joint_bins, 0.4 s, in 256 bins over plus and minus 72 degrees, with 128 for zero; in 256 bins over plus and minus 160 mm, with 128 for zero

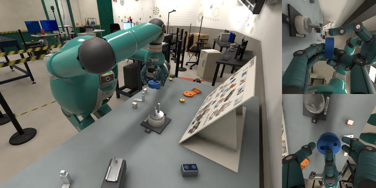R joints 126 48 -70 103 -72 97 79, 438 -26 148, 0 0 -100, -99 -11 0, 65, tips 0 -42 146, 12 40 147, -12 40 147. L joints 60 64 -39 123 -38 22 -70, 436 -4 136, 10 -100 0, 0 0 100, 14, tips 0 16 144, 12 -15 146, -12 -15 146. Torso joints 388. Base. Camera 651 -602 433, -38 78 -50, 90 43 -2

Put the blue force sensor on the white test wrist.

128 128 128 128 128 128 128 103 128 133 128 128 123 128 128 123 128 128 128 128 128 128 128 128 1 128 128 128 128 128 128 128 128 128 128 128 128 128
